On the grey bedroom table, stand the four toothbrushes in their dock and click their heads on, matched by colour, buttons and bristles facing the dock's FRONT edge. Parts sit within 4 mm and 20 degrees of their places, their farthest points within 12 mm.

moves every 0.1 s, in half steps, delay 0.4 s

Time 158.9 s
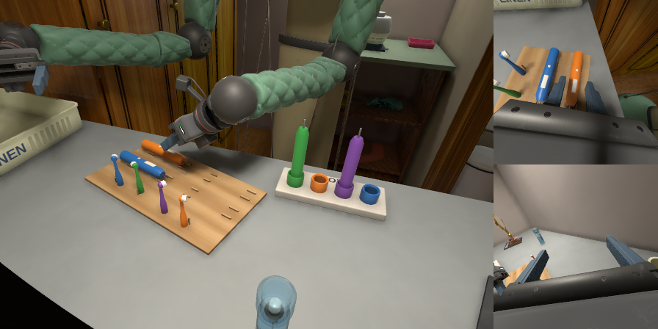C535 R397550367538513408407500462110e458560513 L458592399433566534555514582037e572564481

L503508501e495500493
L503500501
hold
L500498500498500501463
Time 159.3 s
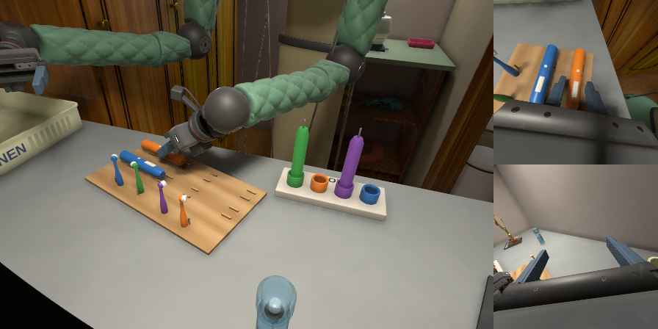C535 R397550367538513408407500462110e458560513 L456598400433566534555514582037e576565477

L502498499
hold
hold
L503492503
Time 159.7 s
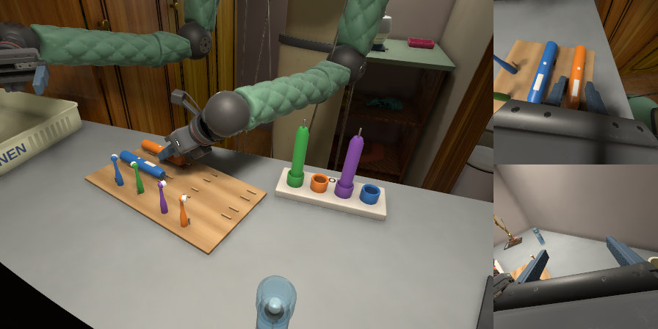C535 R397550367538513408407500462110e458560513 L455599400433566533554514583037e576565477

L510472503497502499500
L520452501491506495500
L540446497481512490500
L557454497471516488500
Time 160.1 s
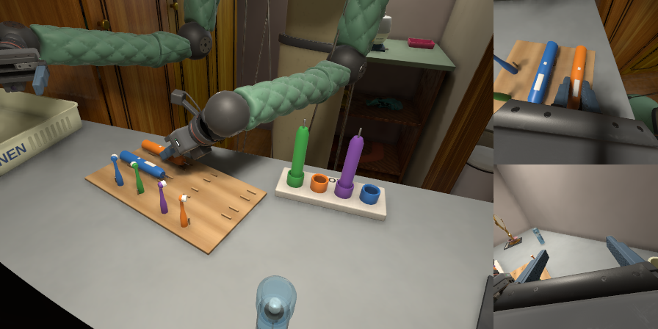C535 R397550367538513408407500462110e458560513 L455599399432566533554515583022e576565477

L568462499469520486500
L570468498469520486500
L572470497469520486500
L572474497469518486500
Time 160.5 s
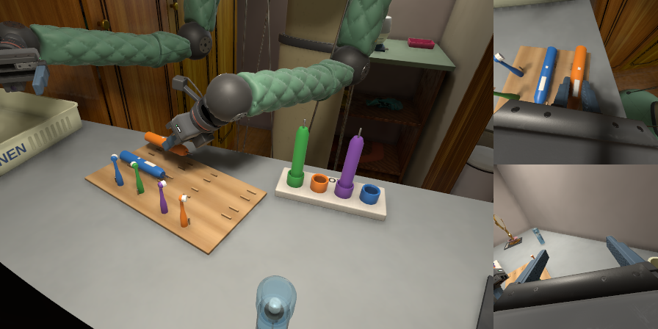C535 R397550367538513408407500462110e458560513 L459592399436571531558518579022e579565475

L572478497468518485500
L576478496468518485500
L574478497471520486500
L574478497468520485500
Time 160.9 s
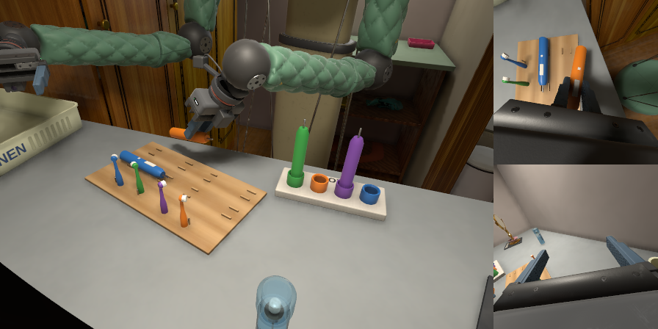C535 R397550367538513408407500462110e458560513 L473585399448583521571528565022e594566470

L574480497468518485500
L573482495469518486500
L573480495468518485500
L573480495468518485500e582470463
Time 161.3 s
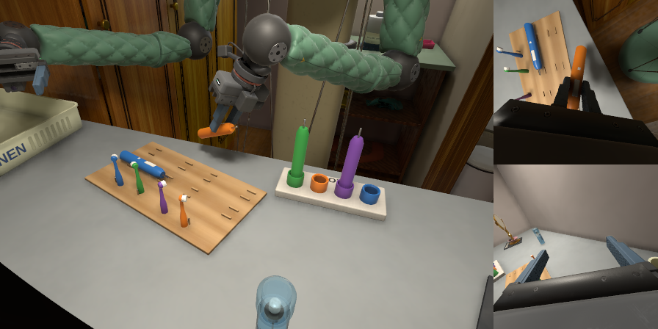C535 R397550367538513408407500462110e458560513 L489580398459591507582533547022e611564465

L572480493468518485500
L573482489468520485500
L572482487468518485500
L571480483469518486500
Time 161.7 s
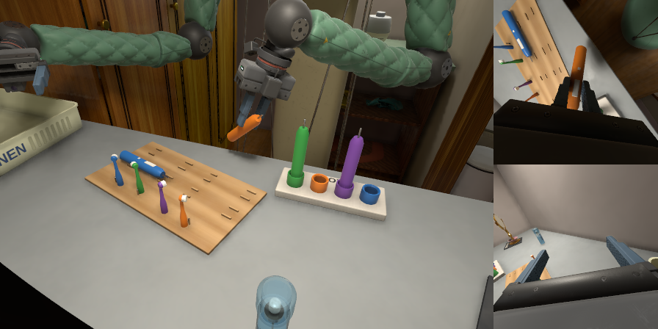C535 R398550367538513408407500462110e458560513 L504577397469595490591532527022e628559459

L569482479469518486500
L566482472468518485500
L563484464468518485500e574444458
L558486456468518485500
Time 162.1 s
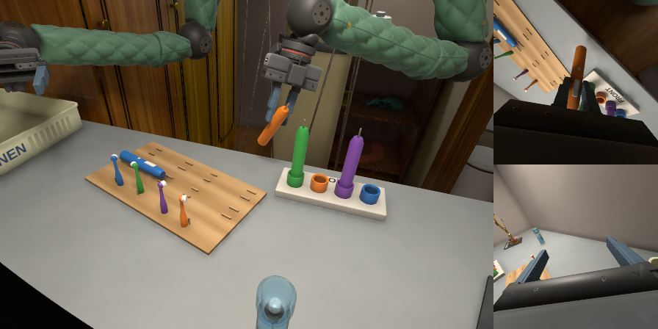C535 R398550367538513408407500462110e458560513 L519573394477593471596526508022e647551453

L546492448468518485500
L533496442469518486500
L517500444477514490500
L506502450482510492500
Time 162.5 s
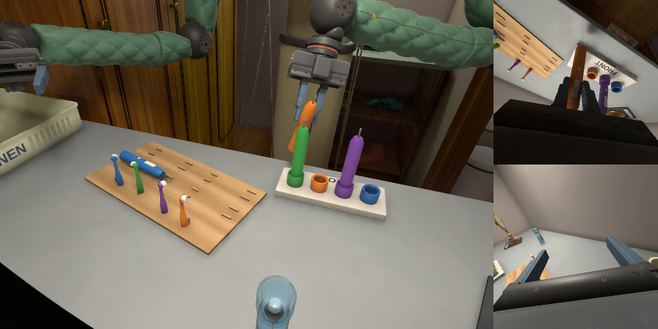C535 R398550367538513408407500462110e458560513 L534570388482587453598515490022e664540447

L499500470
hold
hold
hold
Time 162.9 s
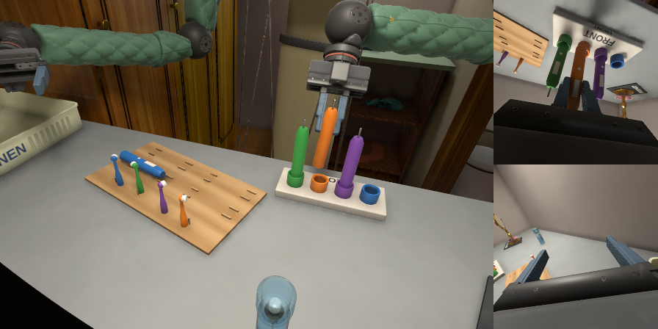C535 R398550367538513408407500462110e458559513 L541570376483577439597502476022e673531440

hold
hold
hold
L498496505
